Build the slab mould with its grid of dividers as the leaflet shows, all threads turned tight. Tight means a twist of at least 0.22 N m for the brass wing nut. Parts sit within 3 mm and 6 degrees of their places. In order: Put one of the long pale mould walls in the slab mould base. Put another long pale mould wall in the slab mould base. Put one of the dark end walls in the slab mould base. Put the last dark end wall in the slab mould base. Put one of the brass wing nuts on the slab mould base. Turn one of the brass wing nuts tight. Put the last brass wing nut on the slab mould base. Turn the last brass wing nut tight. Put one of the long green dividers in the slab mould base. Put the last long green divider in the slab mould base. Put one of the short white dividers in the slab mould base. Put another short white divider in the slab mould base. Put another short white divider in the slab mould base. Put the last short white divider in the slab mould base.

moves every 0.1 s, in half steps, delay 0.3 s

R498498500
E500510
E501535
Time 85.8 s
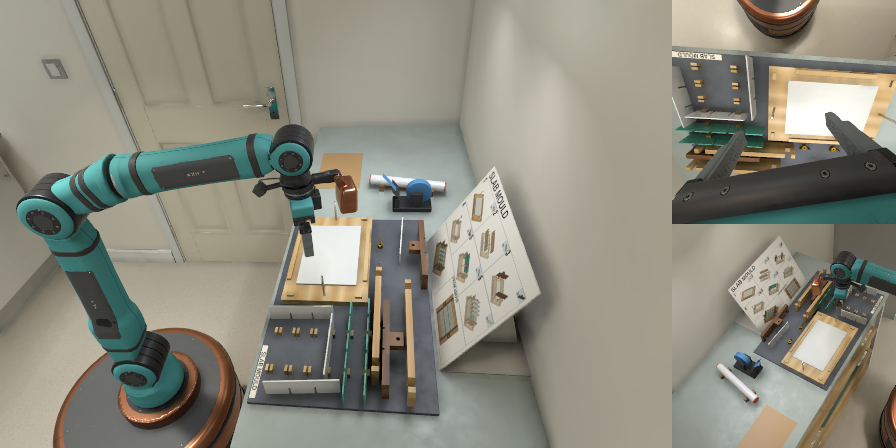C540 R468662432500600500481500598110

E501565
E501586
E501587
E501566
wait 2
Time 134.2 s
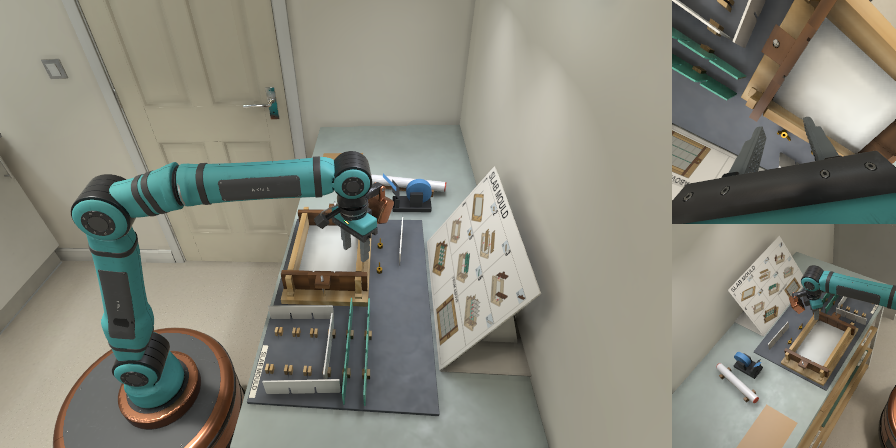C540 R499684441500600500429500570053

R540498523500456500500
R539502523500458500500
R535508522500460500500
R528516518500466500500
R520526512500476500500
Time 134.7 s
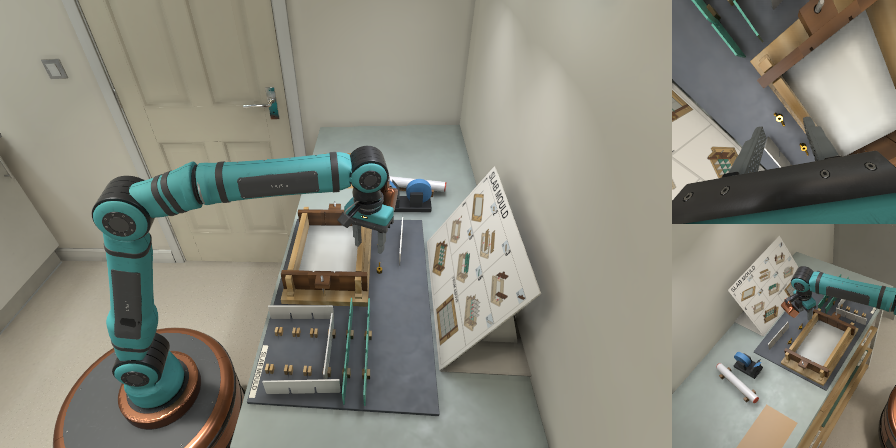C540 R507683445500600500411500545053

R511528507500486500500
R503520503
hold
hold
hold
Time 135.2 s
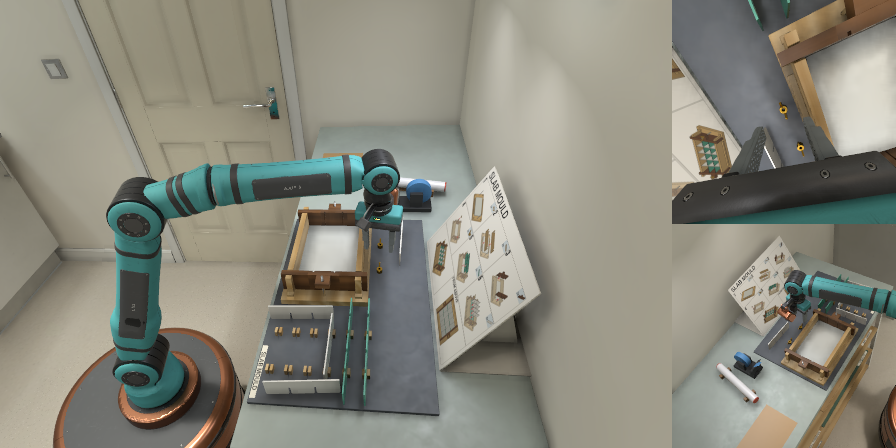C540 R512689448500600500403500526053

R498498501499500498469
hold
hold
hold
R498500501
R498512501500502500500
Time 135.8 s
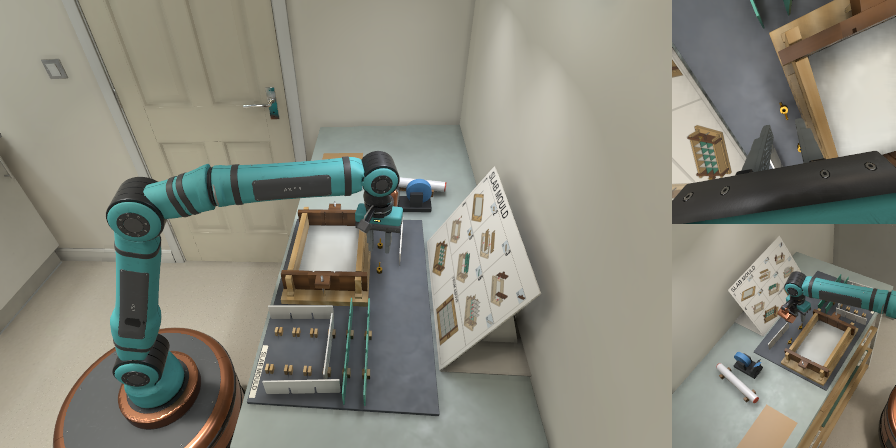C540 R512689448500600500403500526022

R498528499
R498540499
R498544501
R498544501
R498544501
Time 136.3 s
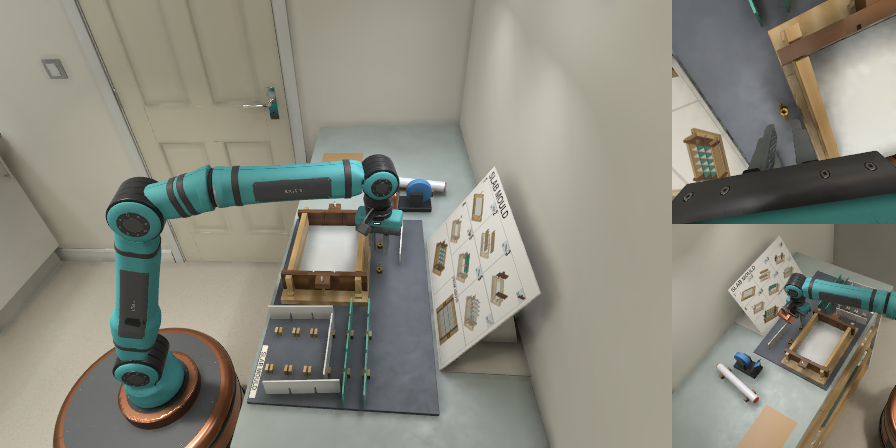C540 R512694448500600500404500527022

R498544501
R498544501
R498540501
R498534501
R498522501
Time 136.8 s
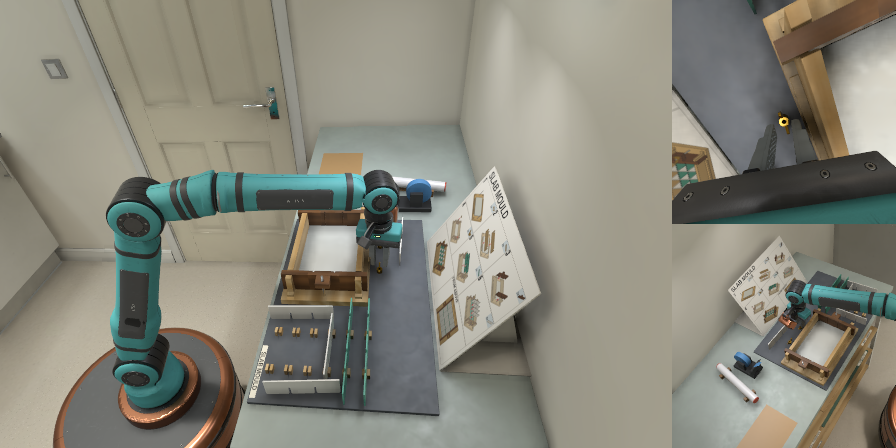C540 R512704448500600500404500527022

hold
hold
hold
R498498499500500500478
hold
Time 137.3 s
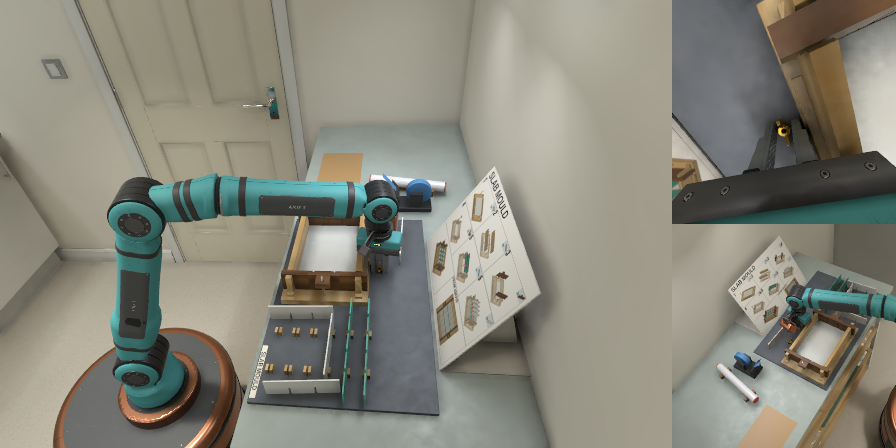C540 R512709448500600500404500527022

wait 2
R498494501
R498482501
R498462501
R498436501
R496414501
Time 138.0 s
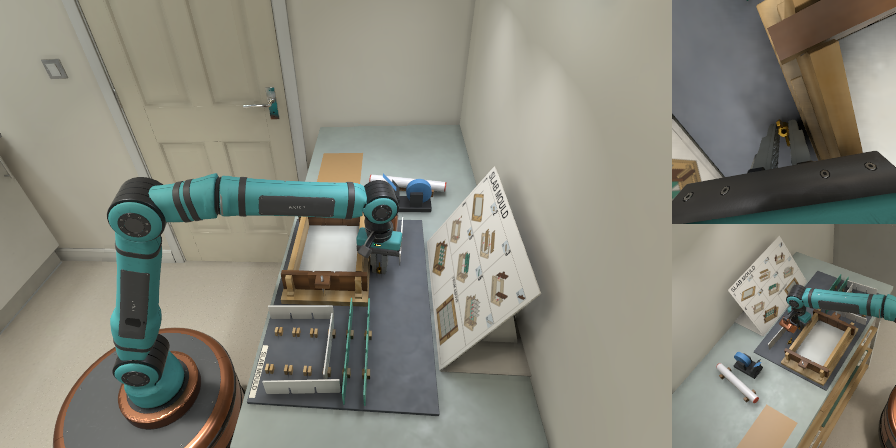C540 R512709448500600500404500527014

R491398496
R481394491
R455408473
R428430458
R405460443
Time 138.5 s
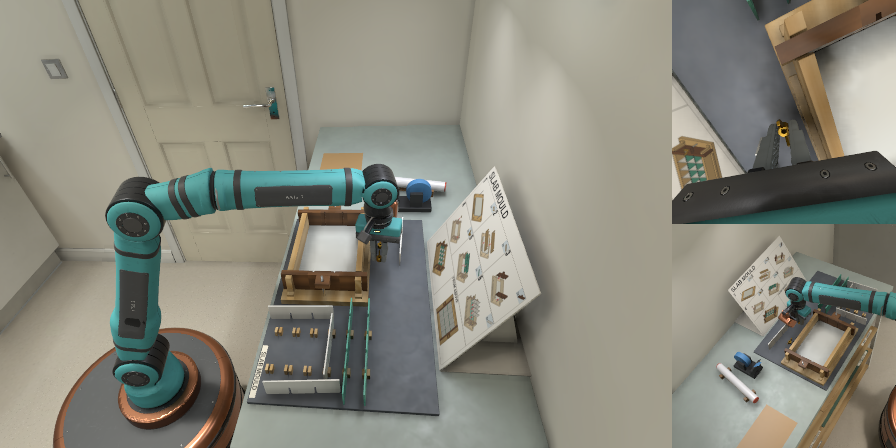C540 R512693448500600500404500527014

R397480437
R395494436
R395498438
R403500444
R416504451
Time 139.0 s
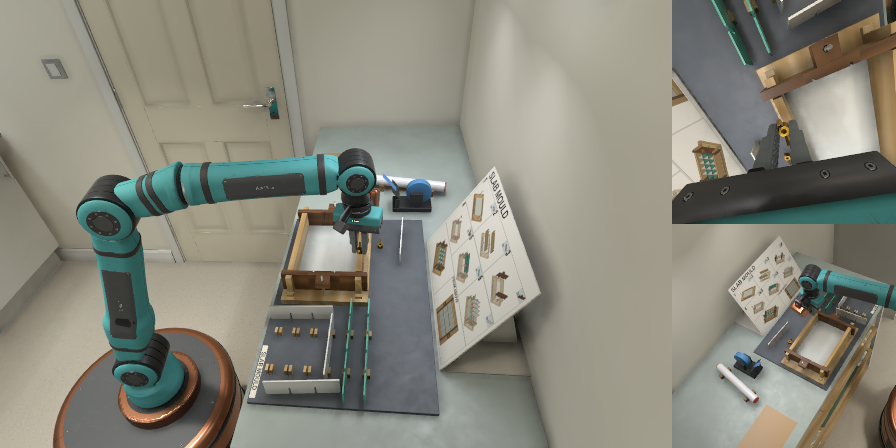C540 R495682437500600500404501527014

R438508463
R458510476
R478508487
R488504495
hold
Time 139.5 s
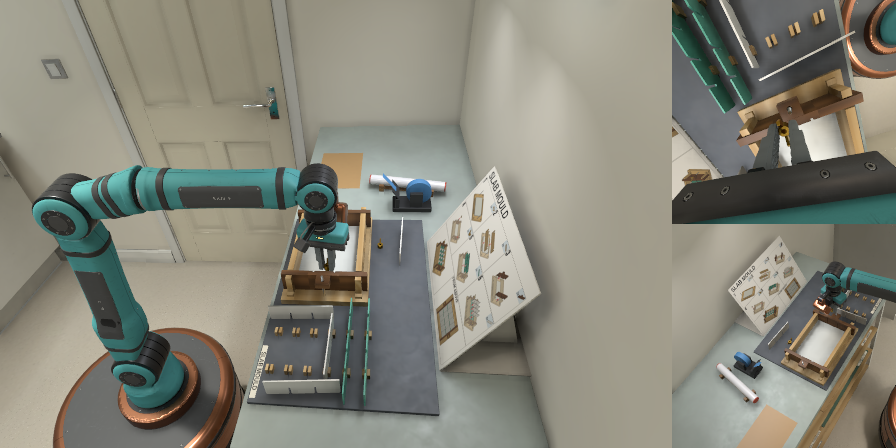C540 R477683426500600500404500527014

hold
R498496501
hold
hold
R498496501
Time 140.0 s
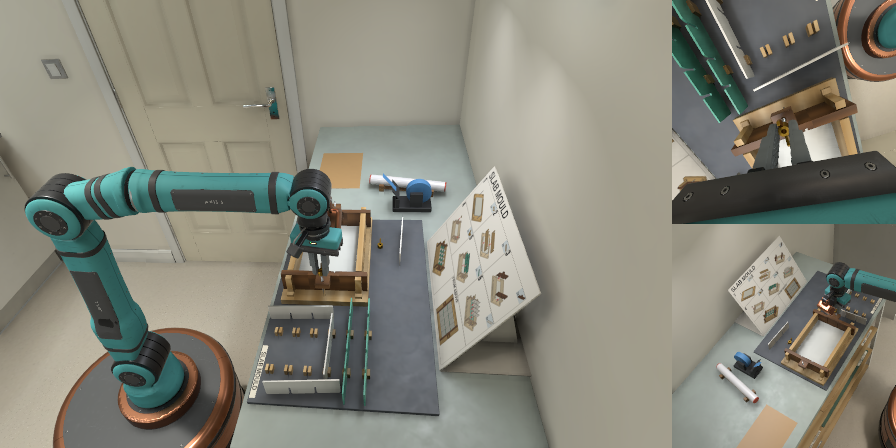C540 R475684425500600500404500527014

hold
R498496501
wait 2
R498504501
R499512502
R499518502
R498520501
R498520501
R498518501
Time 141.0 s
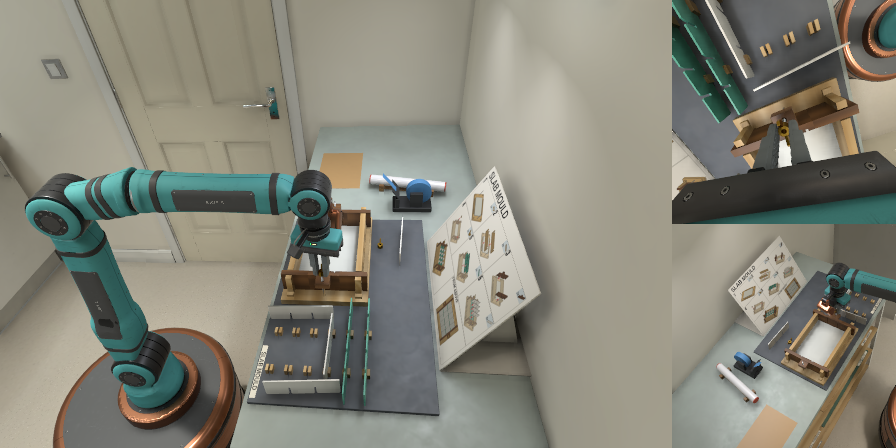C540 R475686425500600500404500527014

R498510501
hold
hold
R498498501502538499500
R498498501502574499500
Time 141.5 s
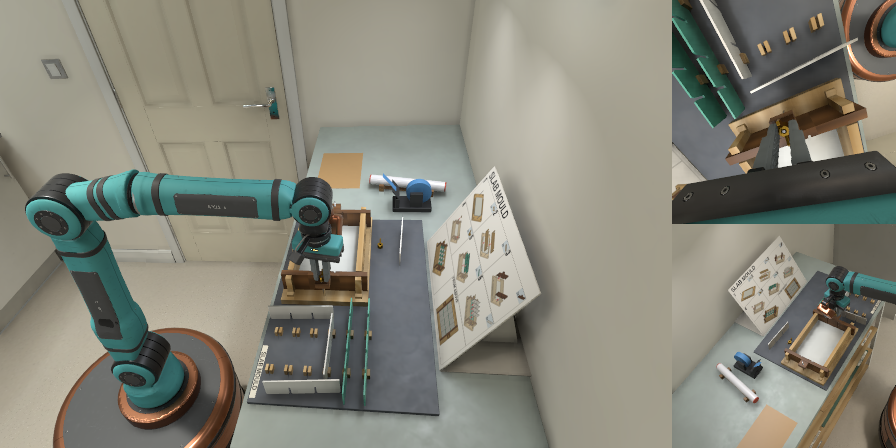C540 R475689425500600500404500527014

R498498501500602500500
R498498501500608500500
R498498501500610500500
R497498500500610500500
R497498500500610500500
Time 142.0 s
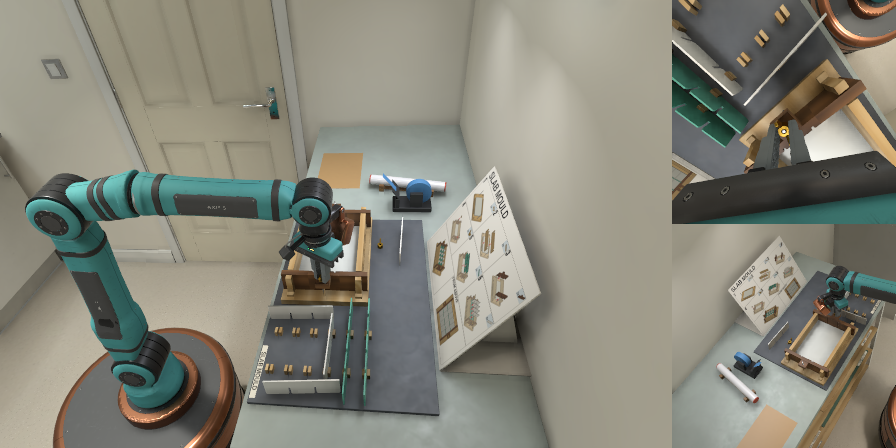C540 R475689425500600500430500571014

R497498501500610500500
R498498501500610500500
R498498502500604500500
R498498500500572500500
hold
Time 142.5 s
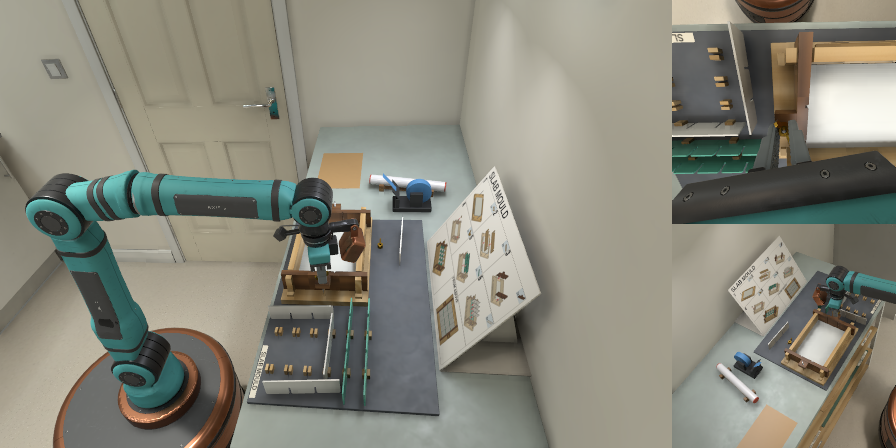C540 R475689425500600500506500600014

hold
R498498501500502500500
hold
R498498501500502500532
hold
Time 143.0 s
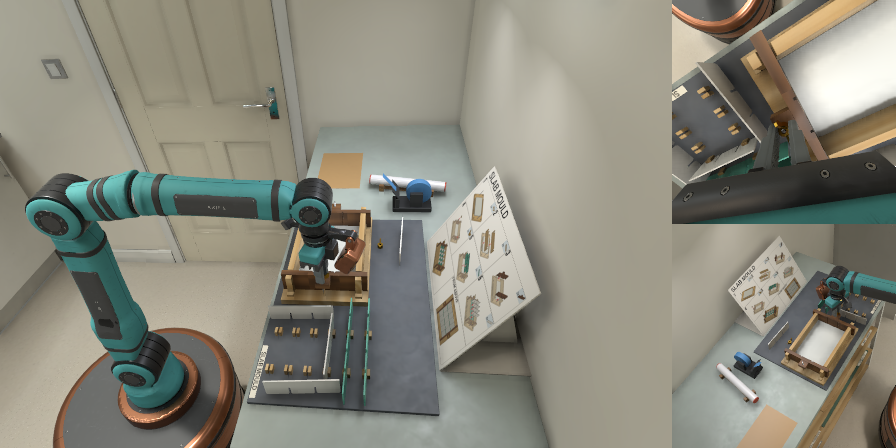C540 R475689425500600500536500593014

hold
hold
hold
R501490493
R507482484500498500500
R517482472500492500500
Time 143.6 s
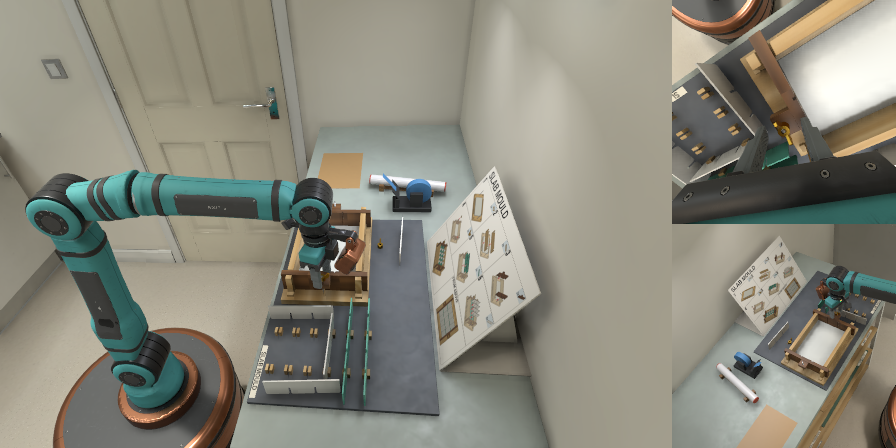C540 R475690425500600500537500593046

R526486464500486500500
R522494457500480500500
R510496456499480498500
R487498460499478498500
R470498467498480501500
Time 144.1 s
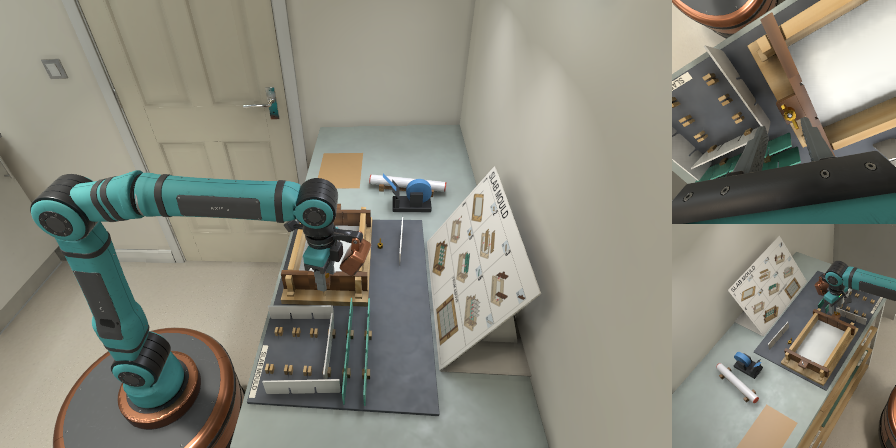C540 R479687419500600501531500595046

R458498480498478500500
R452496494500478500500
R451496511500478500500
R457498525500480500500
R472498535500480500500
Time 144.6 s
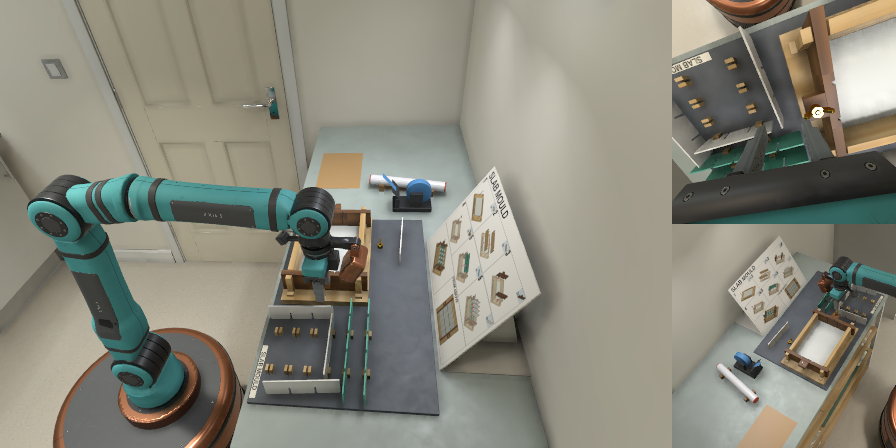C540 R475687413500600500516500599046

R489500541500478500500
R508498542500478500500
R525498539500478500500
R542498531500480500500
R551498518500480500500
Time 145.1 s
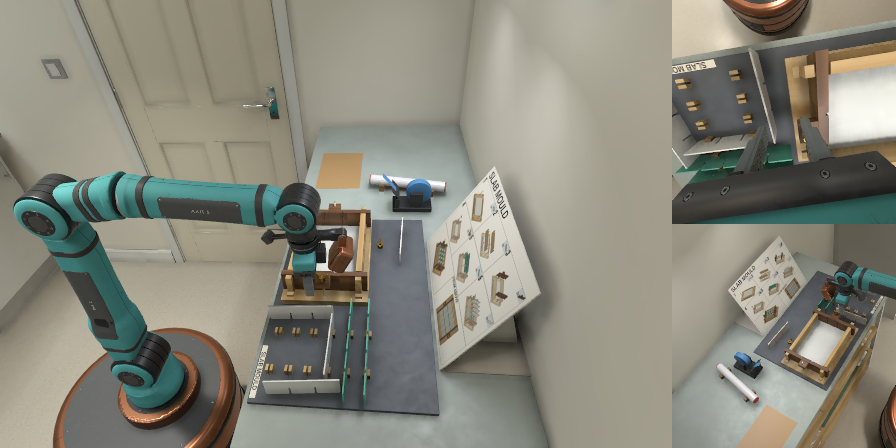C540 R469687419500600500499500600045

R556498504500480500500
R553498492500478500500
R542498478500478500500
R526498466500480498500
R506498460500480498500
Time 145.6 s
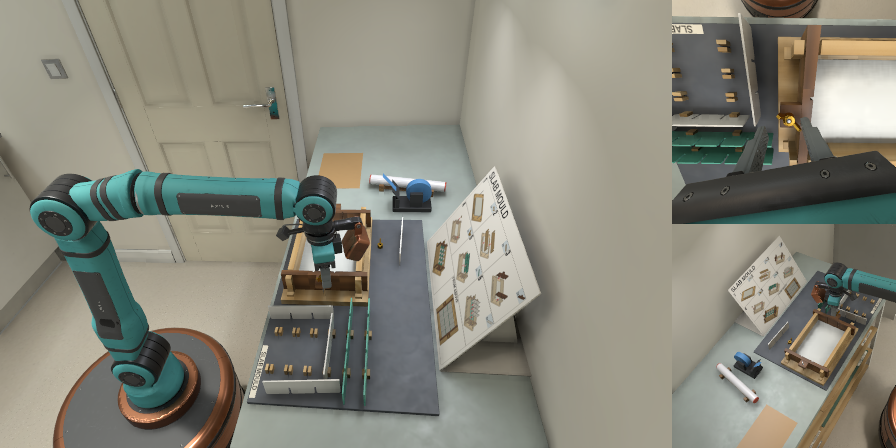C540 R480687423500600500482500598046

R490498458500480498500
R471498463500478500500
R460498473500478500500
R451496487500478500500
R452498503500480500500
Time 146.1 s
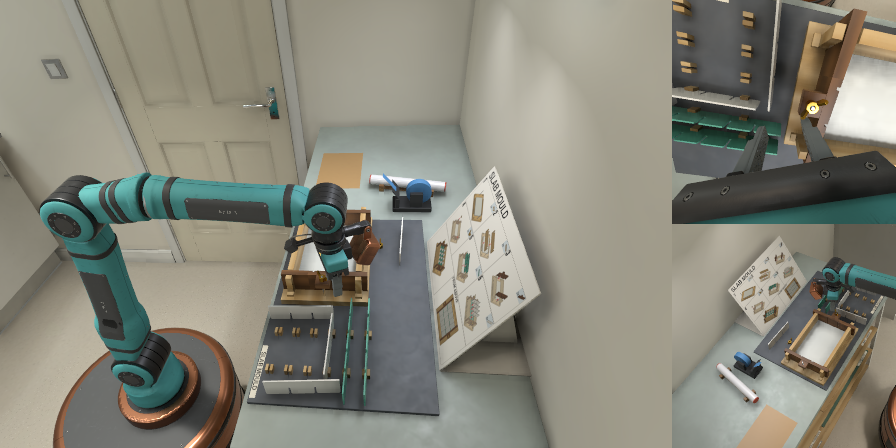C540 R482688415500600500467500594046

R459496520498480499500
R471498533500478500500
R489498544500478500500
R506498549500478500500
R523498548500480500500
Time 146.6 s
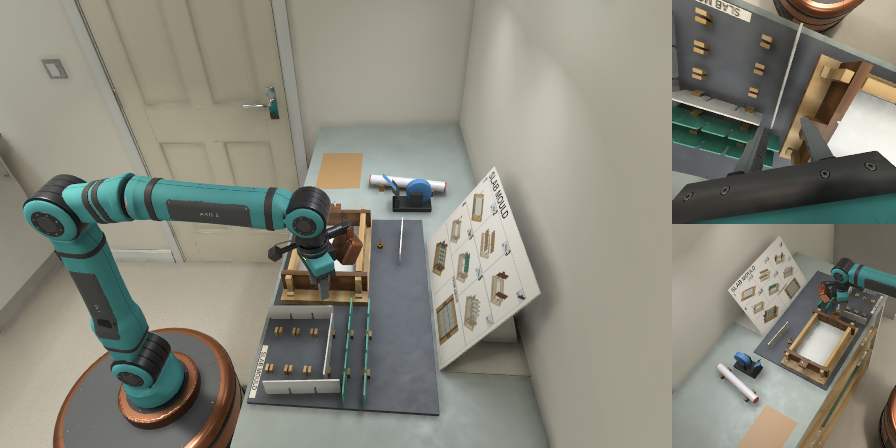C540 R473687416500600500452500588045

R537498542500480500500
R547498530500480500500
R552498518500478500500
R547498498500478500500
R538498482500480500500
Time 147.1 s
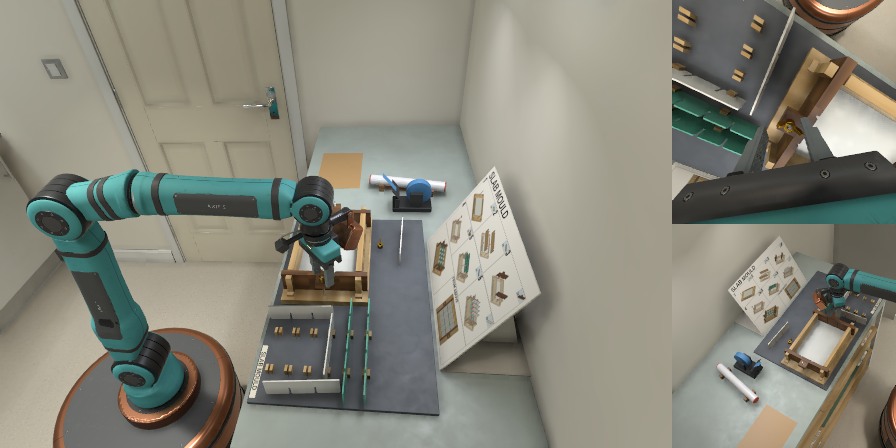C540 R478687425500600500439500579046

R525498469501480499500
R510498460501480499500
R490498456500478500500
R475498458500478500500
R464498468500480500500
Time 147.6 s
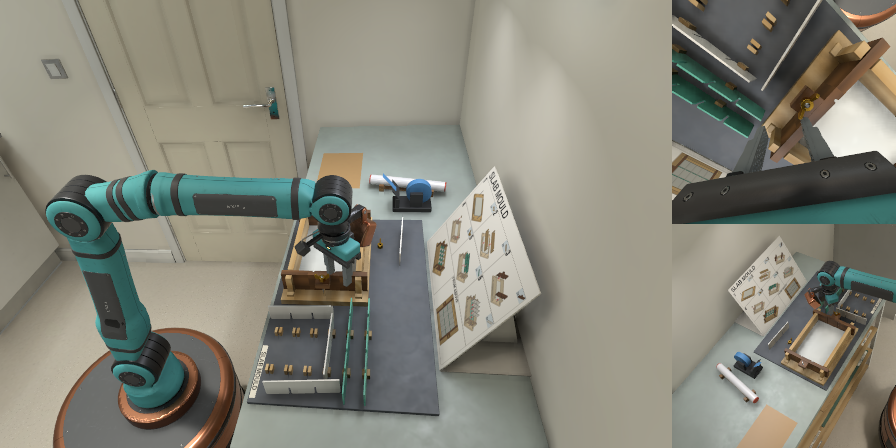C540 R486688421500600500427500568046

R456498481500480500500
R457496500499480498500
R460496516499478498500
R470498534500478500500
R482498547498478501500
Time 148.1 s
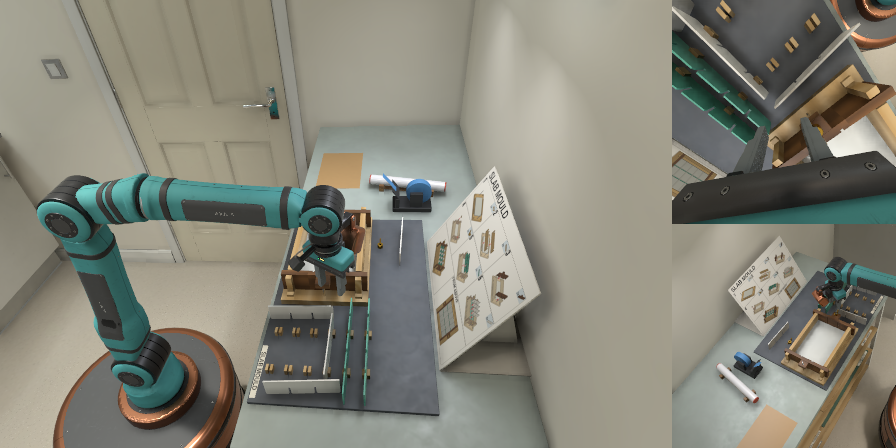C540 R479688415500600500417500556046

R497498555498478501500
R512498557500478500500
R527498551501480502500
R538498540503480501500
R543500521500480500500
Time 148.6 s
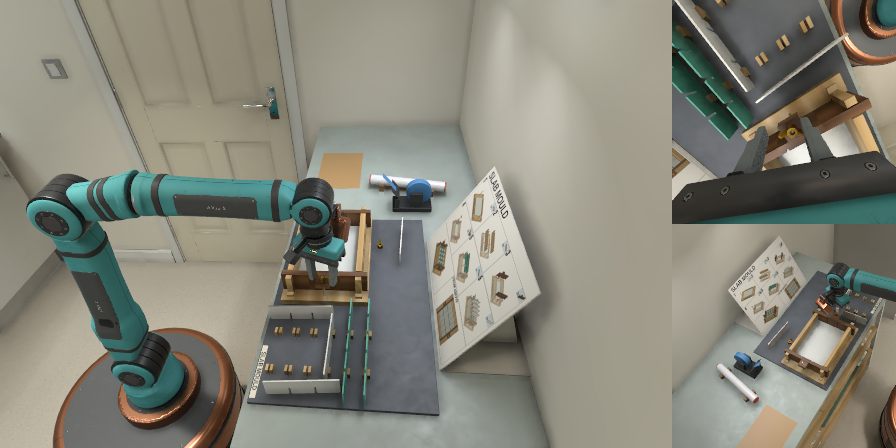C540 R477688424500600499409501541046

R542498503502480499500
R535498484500480500500
R526498469500478500500
R511498458499478498500
R497498453500478498500
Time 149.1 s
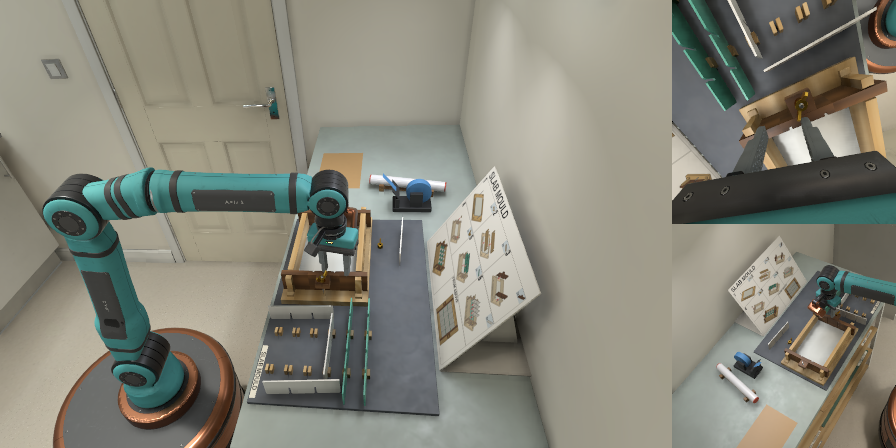C540 R486688428500600500404500526046

R483496455500480498500
R472496464500480500500
R461498481500478500500
R456498499500478500500
R457498519500478500500
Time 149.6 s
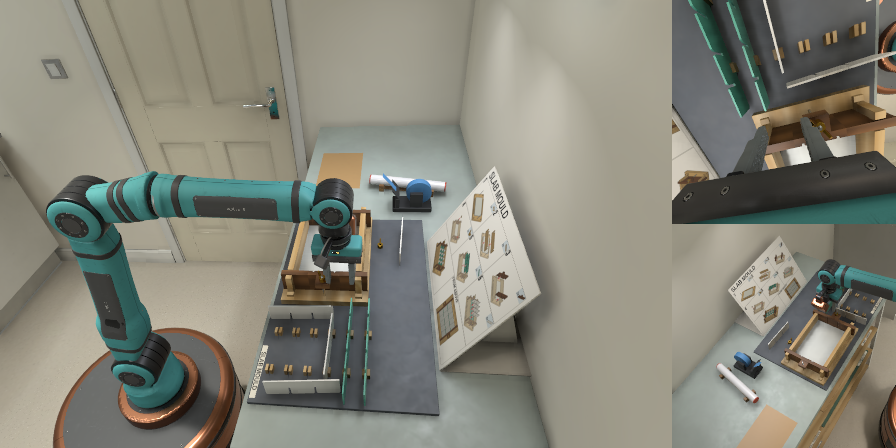C540 R485688419500600500401500510046

R463496535498480500500
R474498550498480500500
R484498554500480500500
R488502537500478500500
R489506511502478502500
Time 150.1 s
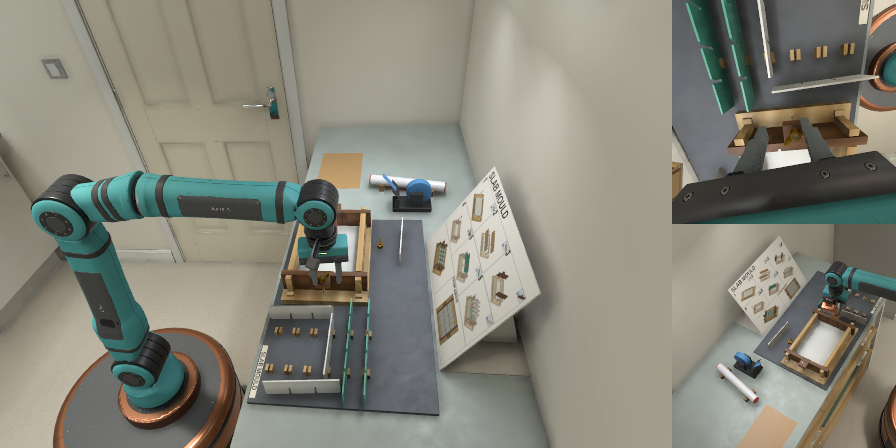C540 R477688423500600500400500494045

R489508491500478500500
R490508484500480500500
R492506488
R495502495500494500500
hold
